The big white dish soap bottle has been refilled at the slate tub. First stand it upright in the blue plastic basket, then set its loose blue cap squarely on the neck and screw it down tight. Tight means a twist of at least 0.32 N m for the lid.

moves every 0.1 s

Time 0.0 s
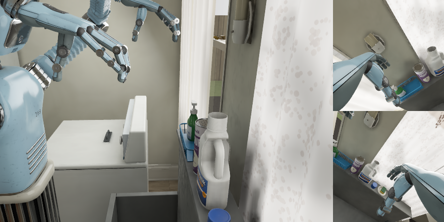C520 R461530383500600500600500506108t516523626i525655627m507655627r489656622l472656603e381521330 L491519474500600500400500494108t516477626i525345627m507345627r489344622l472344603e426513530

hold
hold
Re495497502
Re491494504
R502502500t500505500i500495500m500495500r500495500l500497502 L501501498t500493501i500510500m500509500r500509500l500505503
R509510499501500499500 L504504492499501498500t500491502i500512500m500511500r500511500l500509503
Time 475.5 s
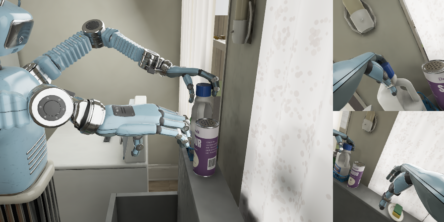C520 R495569380516593532594476523086t517538627i525641627m506641628r489641622l472644606e386535323 L534572484528593477405531506071t516455628i525367627m506367627r488366623l473363606e425522538

hold
L499500500
hold
Lt500495500i500506500m500505500r500505500l500505500
hold
Lt500495500i500506500m500505500l500505500
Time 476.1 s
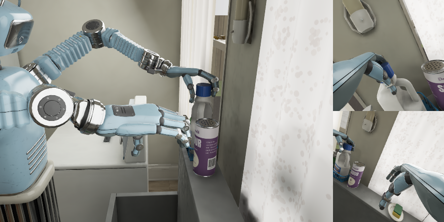C520 R495569380516593532594476523086t517538627i525641627m506641628r489641622l472644606e386535323 L534572483529593477405531506064t517451628i525371627m506371627r488369623l473368606e426522538

Lt500495500i500506500m500505500r500505500l500505500
Lt499500500i500505500m501500500l500505500
Li500506500m500499500r500505500l500505500
Lt500495500i500503500m500502500r500505500l500504500
Lt500487500i499506500m500505500
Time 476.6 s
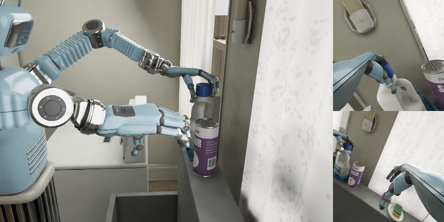C520 R496569380516593532594476523086t517538627i525641627m506641628r489641622l472644606e386535323 L534572483529593477405531506059t516450628i525377627m506372627r488376623l473375606e426522538

Lt501481500i499510500m500507500
Lt501483499m500507499r500503500
Li499513499m500509499l500501500
L500500501
hold
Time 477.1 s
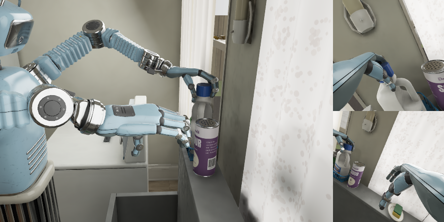C520 R495569380516593532594476523086t517538627i525641627m506641628r489641622l472644606e386535323 L534572483529593477405531506053t516444628i525376627m507372627r488377623l473377606e426522538

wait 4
L499500502
hold
hold
L500500501t500489499i499510499m500507499
Lt500496500i500504500m500503500r500501500
Lt500501500i500499500m500499500r500499500l500499500
Lt500503500i500497500m500497500r500497500l500497500
Lt500504500i500495500m500495500r500495500l500494500
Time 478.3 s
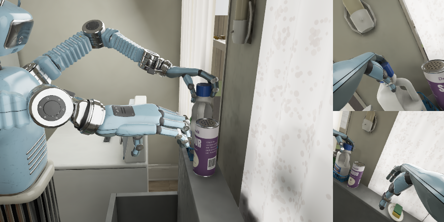C520 R495569380516593532594476523086t517538627i525641627m507641628r489641622l472644606e386535323 L534572484529593477405531506058t517446628i525374627m507370627r488376623l473376606e425522539

Lt500509500i500491500m500492500r500489500l500490500
Lt499510499m500495500r500492500
Lt499507499i499497500m500501500l500495500
L499500499500501500500t500502500m500503500l500496500
hold
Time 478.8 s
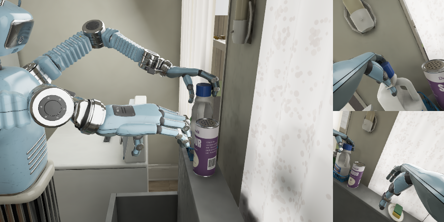C520 R496569380516593532594476523086t517538627i525641627m506641628r489641622l472644606e386535323 L534572484528593477405531507073t516456628i525366627m507366628r488366623l472365606e425522539

hold
hold
Lt500496500i500505500m500505500r501504500l500505500
L500499500
Li500505500m500505500r500504500l500505500
Lt500496500i500505500m500505500r500504500l500505500
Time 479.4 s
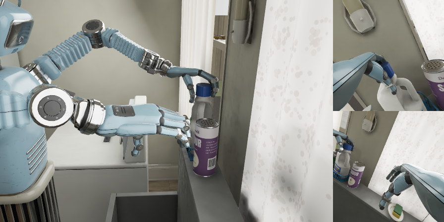C520 R495569380516593532594476523086t517538627i525641627m507641628r489641622l472644606e386535323 L534572484528593477405531507064t516452628i524372627m507371628r489371623l472369606e425522539

Lt500496500i500505500m500500499r500504500l500505500
Lt500496500i500505500m500499500r500505500l500505500
Lt500501500i501500500m500500499r500506500l500504500
Lt500496500i500503500m500504500
Lt500490500i500508500m500506500
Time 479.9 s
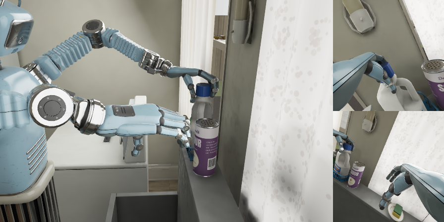C520 R495569380516593532594476523086t517538627i525641627m506641628r489641622l472644606e386535323 L534572484528593477405531507058t516449628i525375627m507372627r489378623l472375606e425522538

Lt500483500i499512500m500507500
Lr500503499
Lt500485499i499513499m500508499l500503500
L499500500m500509499r500504499
Lr500504500l500502500
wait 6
Lt500493500i499507500m500505500r500502500
Lt500499500i500501500m500501500r500501500
Lt500502500i500498500m500498500r500498500l500498500
Lt500504500i500496500m500496500r500496500l500495500
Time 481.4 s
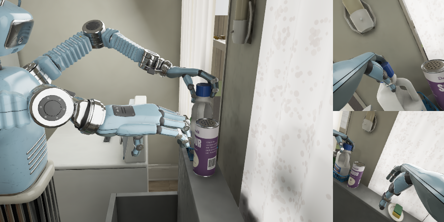C520 R496569380516593532594476523086t517538627i525641627m507641628r489641622l472644606e386535323 L534572484529593477405531507056t516446629i525375627m506372627r488378623l472378606e425522539

Lt500508500i500491500m500493500r500492500l500490500
Lt500510499i500491500m500493500r500488500l500487500
Lt500506499i500494500m500498500r500491500
Li500499500
L499499500
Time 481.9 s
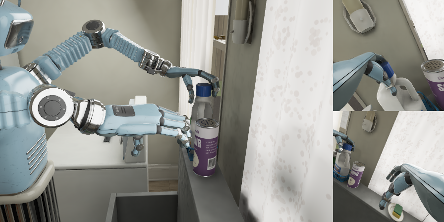C520 R495569380516593532594476523086t517538627i525641627m506641628r489641622l472644606e386535323 L534572484528593477405531507072t516455628i525366628m507366627r488366623l472363606e425522539

hold
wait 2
Lt500496500i500505500m500505500r500505500l500505500
hold
Lt500496500i500505500m500505500r500505500l500505500
Lt500496500i500505500m500505500r500505500l500505500
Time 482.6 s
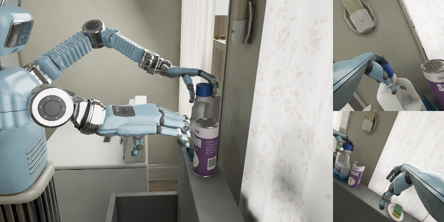C520 R495569380516593532594476523086t517538627i525641627m507641628r489641622l472644606e386535323 L534572484528593477405531507063t516451628i525372628m506371627r488371623l472369606e425522539

Lt500495500i500505500m500499500r500505500l500505500
Li500505500m500499500r500505500l500505500
L499500500t500501500i500501500r500505500l500505500
Lt500496500i499504500m500503500r500503500l500502500
Lt500489500i499508500m500506500
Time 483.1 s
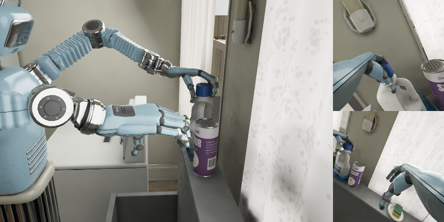C520 R496569380516593532594476523086t517538627i525641627m507641628r489641622l472644606e386535323 L534572484528593477405531507058t516448628i525375627m506371628r488377623l472376606e425522539

Lt501483499i499512499m500508499r500503500
hold
Lt501485499i499513499m500509499l500502500
hold
L500500500r501503500
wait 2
Lt500493500i499508500m500505500r500502500
Lt500499500i500501500m500501500r499500500
Lt500502500i500498500m500498500r500498500l500498500
Lt500504500i500496500m500496500r500496500l500495500
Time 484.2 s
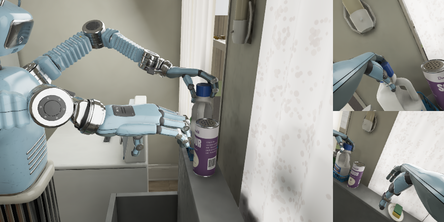C520 R495569380516593532594476523086t517538627i525641627m506641628r489641622l472644606e386535323 L534573484529593477405531507056t516445628i525375627m506371628r488377623l472377606e425522539

Lt500509500i500492500m500492500r500491500l501491500
Lt500511500i500492500m500492500r500490500l500488500
Lt500508499i500495500m500498500
Lt500503500i500499500m500503500
Lt500500499
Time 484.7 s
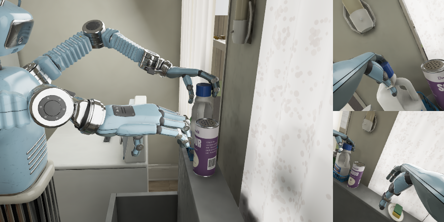C520 R495569380516593532594476523086t517538627i525641627m507641628r489641622l472644606e386535323 L534573484528593477405531507074t516456628i525366628m506365628r488366623l472363606e425522539

hold
hold
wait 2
Lt500495500i500505500m500505500r500504500l501505500
hold
Lt500495500i500505500m500505500r500505500l500505500
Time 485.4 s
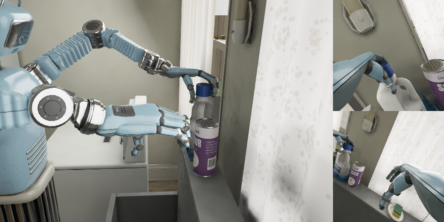C520 R495569380516593532594476523086t517538627i525641627m506641628r489641622l472644606e386535323 L534573484528593477405531507063t516450628i525371628m506371628r488369623l473368606e425522539

Lt500495500i500505500m500505500r500505500l500504500
Lt500495500i500505500m500500499r500505500l500505500
Lt499500500i500505500r500505500l500505500
Lt499500500i499500500r500505500l500504500
Lt500495500i499503500m500504500
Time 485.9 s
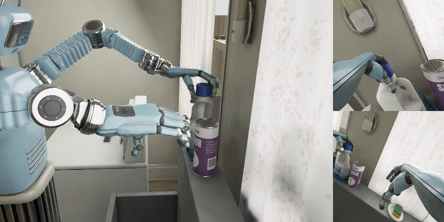C520 R495569380516593532594476523086t517538627i525641627m506641628r489641622l472644606e386535323 L534573483528593477405531507059t516448628i525375627m506371627r488377623l472375606e426522539

Lt501487500i499507500m500506500
Lt501482499i500512499m500508499r500503500
hold
L499499501500501500500t501485498i499512499m500509499r500504500l500502500
hold
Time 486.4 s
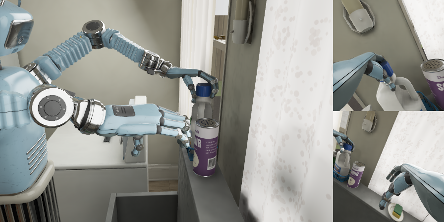C520 R496569380516593532594476523086t517538627i525641627m507641628r489641622l472644606e386535323 L534573484528593477405531508053t516443628i525376627m506372627r488378623l472376606e425522539

Lt500485499
hold
hold
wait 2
L500498501
hold
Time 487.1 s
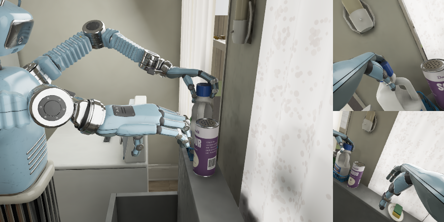C520 R496569380516593532594476523086t517538627i525641627m506641628r489641622l472644606e386535323 L534573484528593477405531508052t516442628i525376627m506372627r488378623l472377606e425522539

hold
Lt500489499i499510500m500507500
Lt500496500i500504500m500503500r500501500
Lt500501500i500499500m500499500r500499500l500499500
Lt500503500i500497500m500497500r500497500l500497500
Lt500504500i500495500m500495500r500495500l500494500
Lt500509500i500491500m500492500r500491500l500491500
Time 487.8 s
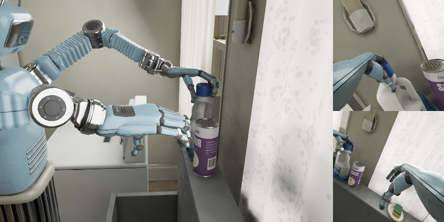C520 R495569380516593532594476523086t517538627i525641627m506641628r489641622l472644606e386535323 L534573484528593477405531508059t516447629i525373627m506369628r488376623l472374606e425522539

Lt500511499i500493500m500495500r500490499
Lt500508499i500497500m500500499l500494500
Lt500503499m500502500l500495500
Lm500502500r501499500
Lt500499500
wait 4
L499501499
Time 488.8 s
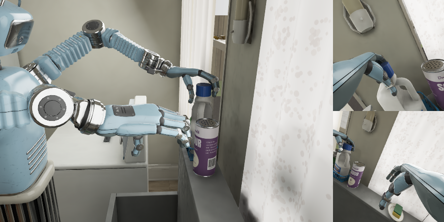C520 R496569380516593532594476523086t517538627i525641627m506641628r489641622l472644606e386535323 L534573484528593477405531508073t516456628i525367627m506366627r489366622l472363606e425522539

hold
L500500500
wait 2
Lt500495500i500505500m500505500r500505500l500504500
hold
Lt500495500i500505500m500505500r500505500l500504500
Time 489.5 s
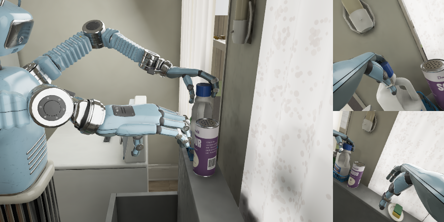C520 R495569380516593532594476523086t517538627i525641627m506641628r489641622l472644606e386535323 L534573484528593477405531508065t516452628i525370627m506370627r489369622l472366607e425522539

Lt500495500i500505500m500505500r500505500l500504500
Lt500495500i500505500m501500500r500505500l500504500
Lt500499500i500505500m500499500r500505500l500504500
Lt500501500i500501500r500505500l500504500
Lt500495500i500503500m500504500l500505500
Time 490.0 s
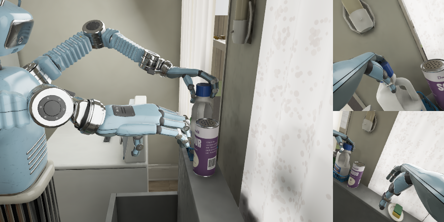C520 R495569380516593532594476523086t517538627i525641627m507641628r489641622l472644606e386535323 L534573484528593477405531508059t516449628i525375627m506371627r489376622l472372607e425522539

Lt500487500i499508500m500506500
Lt500481499i499512499m500507499r500503500
Lt500484499
Lt501485499i499513499m500508499l500502500
L500499500500499500500r500504500
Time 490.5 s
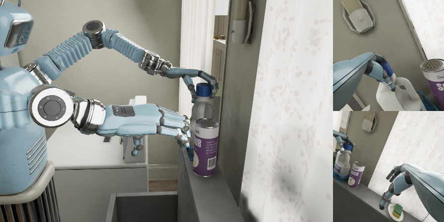C520 R495569380516593532594476523086t517538627i525641627m506641628r489641622l472644606e386535323 L534573483528593477405531508052t516443628i525376627m506373627r489377622l472376606e426523539

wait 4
L499499501
hold
L499498501
hold
hold
Lt500489499i499510500m500506500r500503500
Lt500496500i500504500m500502500r500501500
Lt500501500i500499500m500499500r500499500l500499500
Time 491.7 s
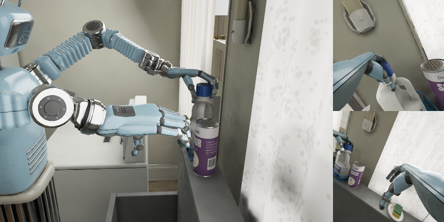C520 R496569380516593532594476523086t517538627i525641627m506641628r489641622l472644606e386535323 L534573484529593477405531507053t516444628i525376627m506373628r489378623l472377606e426523539

Lt500503500i500497500m500497500r500497500l500497500
Lt500504500i500495500m500495500r500495500l500494500
Lt500510500i500491500m500492500r500491500l501490500
Lt500511500r500490500
Lt500507499i500496500m500499500r500493500l500494500
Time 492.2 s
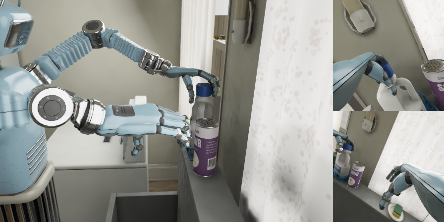C520 R495569380516593532594476523086t517538627i525641627m506641628r489641622l472644606e386535323 L534572484529593477405531507074t516455629i525366627m506364628r488367623l473367607e425522539

L500501500t500502499r500498500l500496500
Lm500503500
hold
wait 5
L500501500
hold
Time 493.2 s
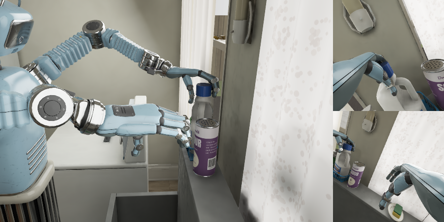C520 R495569380516593532594476523086t517538627i525641627m506641628r489641622l472644606e386535323 L534573484528593477405531507072t517455628i525366627m506367628r488366623l473364607e426522539

hold
hold
L499499500t500495500i500505500m500504500r500504500l500504500
Lm500505500
Lt500495500i500505500m500505500r500505500l500504499
Lt499495500i500505500m500505500r500505500l500504499
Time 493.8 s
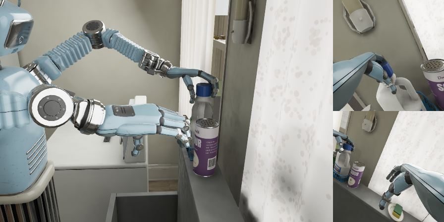C520 R495569380516593532594476523086t517538627i525641627m506641628r489641622l472644606e386535323 L534573484528593477405531507063t517450628i525371627m506371628r489370623l473368607e426522539

Lt499495500i500505500m500500499r500505500l500504500
Lt500495500i500505500r500505500l500505500
Lt500501500i500505500r500505500l500505500
Lt500496500i499503500m500503500
Lt500489500i499507500m500506500
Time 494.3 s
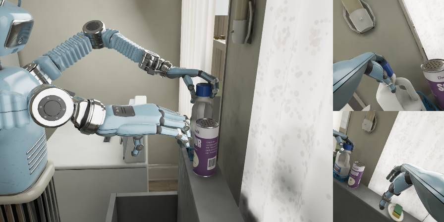C520 R496569380516593532594476523086t517538627i525641627m506641628r489641622l472644606e386535323 L534573483528593477405531507057t516447628i525376627m506372627r489378623l473375606e426522539

Lt501482499i499511499m500508500r500502500
Lr500503500
Lt501484498i499513499m500508499l500502500
hold
L500499501
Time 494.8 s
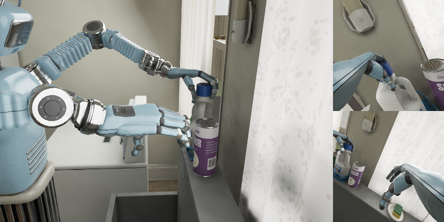C520 R496569380516593532594476523086t517538627i525641627m506641628r489641622l472644606e386535323 L534573483529593477405531507051t516443628i526377627m506373627r488378623l473377606e426523539

hold
L499499500
hold
Lt500489500i499510500m500507500
Lt500496500i499504500m500503500r500501500
Lt500501500i500499500m500499500r500499500l500499500
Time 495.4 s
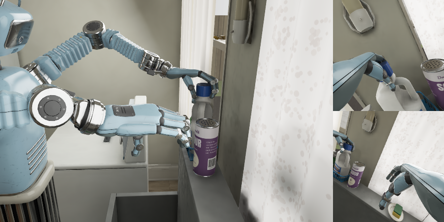C520 R496569380516593532594476523086t517538627i525641627m506641628r489641622l472644606e386535323 L534573483529593477405531507054t516444628i525376627m506372627r488377623l473377606e426523539

Lt500503500i500497500m500497500r500497500l500497500
Lt500504500i500495500m500495500r500495500l500494500
Lt500511500i500491500m500491500r500491500l500490500
Lt500512499m500492500r500491500
Lt500508500i499496500m500499500l500495500
Lt500502500m500503500l500496500
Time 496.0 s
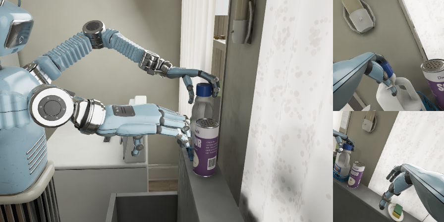C520 R495569380516593532594476523086t517538627i525641627m506641628r489641622l472644606e386535323 L534573483529593477405531507076t516456628i525366627m506363627r488367623l472366606e426522539

Lt500499500m500504500
Li500501500
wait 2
Lt500496500i500505500m500505500r500504500l500505500
Lt500495500
Lt500495500i500505500m500505500r500505500l500505500
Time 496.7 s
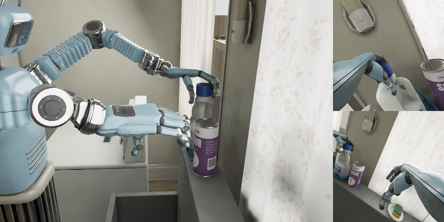C520 R495569380516593532594476523086t517538627i525641627m506641628r489641622l472644606e386535323 L534573483528593477405531507066t516453628i525371627m506370627r488369623l472368606e426523539

Lt500495500i500505500m500505500r500505500l500505500
Lt500495500i500505500m501500500r500505500l500505500
Lt500495500i500505500m500499500r500505500l500505500
Lt500499500i501500500m500500499r500505500l500504500
Lt500496500i500503500m500504499
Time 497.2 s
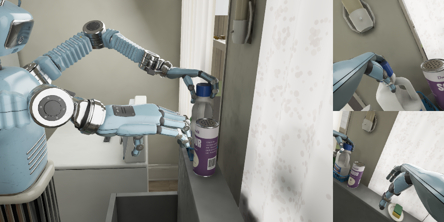C520 R496569380516593532594476523086t517538627i525641627m507641628r489641622l472644606e386535323 L534573483528593477405531507057t516447628i525375627m506371627r488377623l472375606e426523539

Lt500489500i499508500m500506500
Lt501483499i499513499m500507500
Lr500503500
L499499501t501485498i499513499m500508499l500502500
Lr501504500
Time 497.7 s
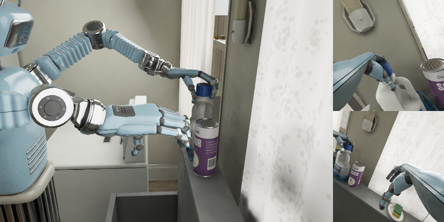C520 R495569380516593532594476523086t517538627i525641627m506641628r489641622l472644606e386535323 L534573483529593477405531507051t516443628i525377627m506373627r488378623l472376606e426523539

Ll500502500
hold
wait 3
L499498501
hold
hold
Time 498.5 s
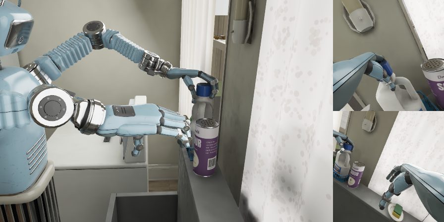C520 R496569380516593532594476523086t517538627i525641627m506641628r489641622l472644606e386535323 L534573484529593477405531507051t516443628i525377627m506373627r489378623l472378606e426523539

Lt500488500i499511500m500507500r500503500
Lt500496500i499504500m500503500r500501500
Lt500501500i500499500m500499500r500499500l500499500
Lt500503500i500497500m500497500r500497500l500497500
Lt500504500i500495500m500495500r500494500l500494500
Lt500512500i500490500m500490500r500491500l501490500
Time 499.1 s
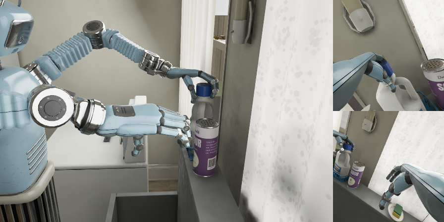C520 R496569380516593532594476523086t517538627i525641627m506641628r489641622l472644606e386535323 L534573484528593477405531507058t516447628i526374627m506370628r489375623l472375606e426523539

Lt500512499m500490499r500491500
Lt500508500i499496500m500497500l500494500
Lt500501500m500503500l500495500
Lm500505500
L499500500l500498500
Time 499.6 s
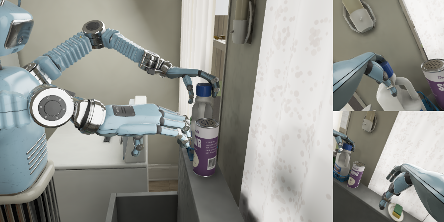C520 R496569380516593532594476523086t517538627i525641627m506641628r489641622l472644606e386535323 L534573484528593477405531507074t516456628i525366628m506366627r488366623l473364606e425522539

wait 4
L500500500
L500501500
hold
hold
hold
Lt500496500i500505500m500505500r500504500l500505500
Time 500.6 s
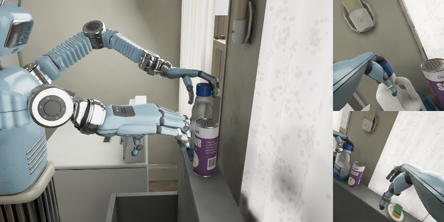C520 R495569380516593532594476523086t517538627i525641627m506641628r489641622l472644606e386535323 L534573484528593477405531507073t516456628i525366628m506367627r488366623l473363606e426523539

hold
Lt500496500i500505500m500505500r500505500l500505500
L500500500t500496500i500505500m500501500r500505500l500505500
Lt500496500i500505500r500505500l500505500
Lt500496500i500505500m500499500r500505500l500505500
